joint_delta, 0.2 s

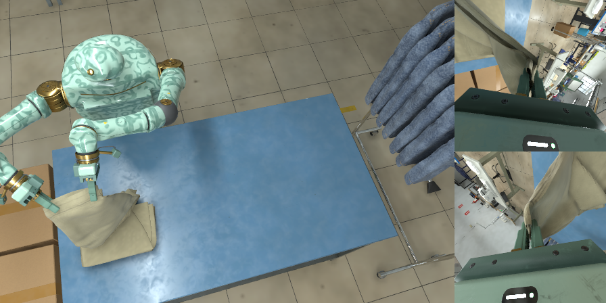R joints 119 56 -66 92 -101 83 90, 620 -235 385, 59 56 -57, -67 -4 -74, 6. L joints 132 -8 -74 61 102 -107 10, 616 -113 391, 71 -15 -69, 70 0 71, 6. Torso joints 199. Base. Camera 1048 144 1497, -39 16 -91, 28 96 6

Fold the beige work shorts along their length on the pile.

R472502503507494460500500 L480506485515461523500501 B500500500
